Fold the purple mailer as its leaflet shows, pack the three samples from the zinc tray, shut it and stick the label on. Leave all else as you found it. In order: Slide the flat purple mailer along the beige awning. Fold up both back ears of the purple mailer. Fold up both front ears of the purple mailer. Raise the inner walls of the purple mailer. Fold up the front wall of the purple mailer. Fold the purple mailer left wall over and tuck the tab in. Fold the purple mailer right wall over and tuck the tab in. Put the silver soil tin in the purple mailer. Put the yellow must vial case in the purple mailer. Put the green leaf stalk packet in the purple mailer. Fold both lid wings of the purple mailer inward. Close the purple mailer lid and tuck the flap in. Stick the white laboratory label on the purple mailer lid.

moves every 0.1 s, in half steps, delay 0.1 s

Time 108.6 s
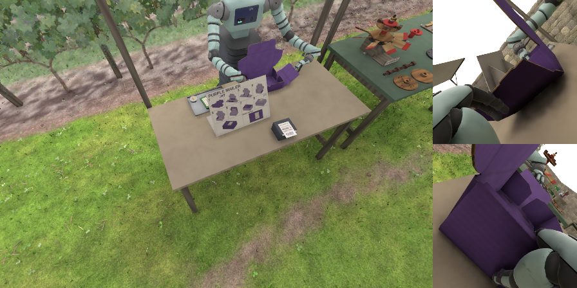C558 R546789564511599502595489530004t512541604i517556604m504559604e479750612 L645783606459583463563555555065t513500604i518422606m503423605e637760690

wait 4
L503502495
hold
L503500495
hold
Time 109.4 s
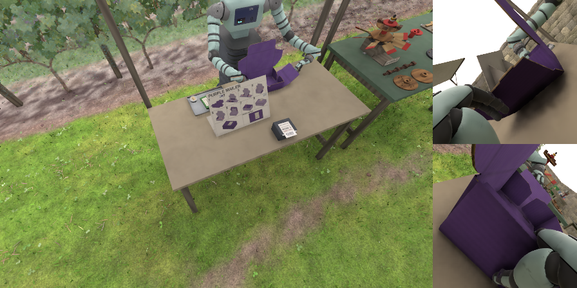C558 R546789564511599502595489530004t512541604i517556604m504559604e479750612 L646784606458583463563555555065t513500604i518422606m503423605e638759689

hold
R501522504499500506500
R501518504498500509500t504523488i500488497m500499500
R503518503498500511500t503519491i500491498m500501500
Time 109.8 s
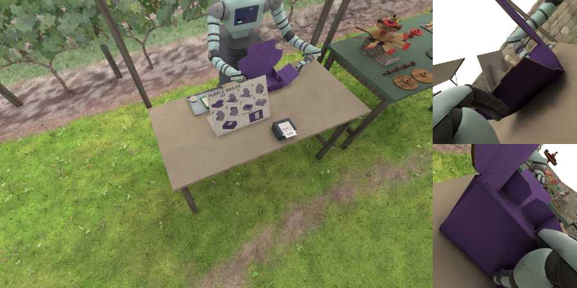C558 R546789564509600501595491530004t512541604i517557604m504559604e479750612 L646784605458583463563555555065t513500604i518422606m503423605e638759689

R503518505499500513500t502516493i500492498m500501500
R503520505497500513500t502513494i499493498m500501500
R501522506496500511500t502512495i499494498m500501500
R501526506t501511495m500501500
